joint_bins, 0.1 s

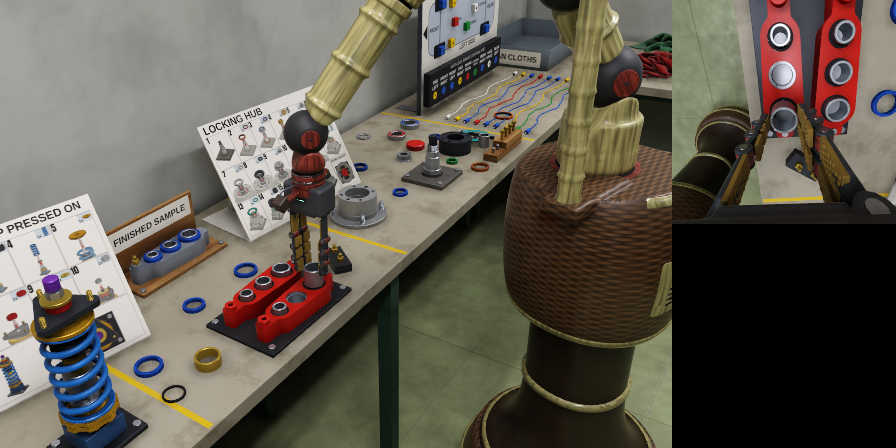R joints -65 31 29 83 0 36 140, 300 565 96, 1 1 -100, 97 25 2, 38. Torso joints 258. Base. Camera -621 1229 799, 69 -54 -48, -64 -77 -5

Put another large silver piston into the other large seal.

128 128 129 128 127 127 116 56 128 128 128 128
